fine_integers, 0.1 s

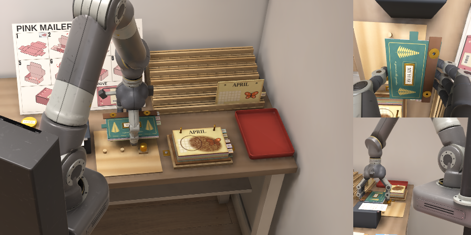R 497 17 60, 0 0 -100, 84 54 0, 110, tips 0 -70 176, 30 64 178, 0 64 178, -30 64 178. Base. Camera -728 -589 1363, 69 26 -68, 40 -91 6
49732,1671,5974,14990,27598,47,10985,0,-6958,17620,3034,6354,17768,0,6358,17808,-3034,6350,17774,0,0,0

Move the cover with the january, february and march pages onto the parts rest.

49493,2536,3907,14992,27625,127,9490,0,-5573,17676,3034,5430,17825,0,5613,17846,-3034,5477,17831,-2,-1,0
